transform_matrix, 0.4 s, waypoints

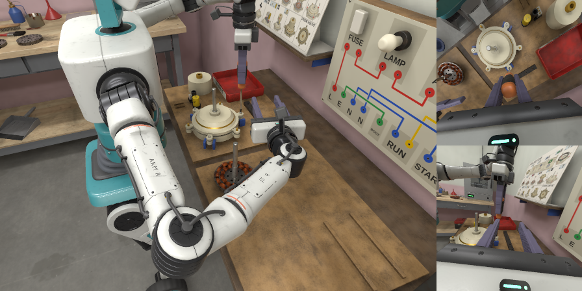R 425 -175 209, 28 96 -6, 96 -28 1, 55. L 425 -10 207, 1 0 -100, 44 90 0, 29. Base. Camera 68 -761 649, 25 70 -67, 94 -35 -2
right matrix: 0.007 0.959 0.284 0.425 0.059 -0.284 0.957 -0.175 0.998 0.010 -0.058 0.209; gripper: 0.055
left matrix: -0.898 0.440 0.005 0.425 0.440 0.898 -0.002 -0.010 -0.005 0.001 -1.000 0.207; gripper: 0.029
base: 0.000 0.000 0.000

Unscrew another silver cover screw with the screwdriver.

right matrix: 0.006 0.959 0.284 0.425 0.058 -0.284 0.957 -0.175 0.998 0.010 -0.058 0.209
left matrix: -0.975 -0.222 0.006 0.425 -0.222 0.975 0.000 -0.010 -0.006 -0.002 -1.000 0.203; gripper: 0.000
